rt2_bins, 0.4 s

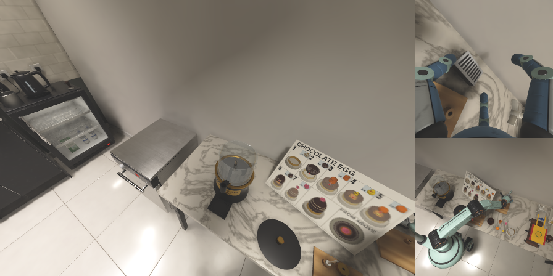R 682 -401 85, 83 -17 -52, 8 -90 43, 110, tips 0 -63 146, 54 31 147, -55 32 146. Base. Camera 44 253 744, 63 38 -68, 52 -86 0

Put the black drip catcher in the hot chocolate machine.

0 129 127 122 128 128 128 58 128 128 128 128 128 128 128 128 128 128 128 128
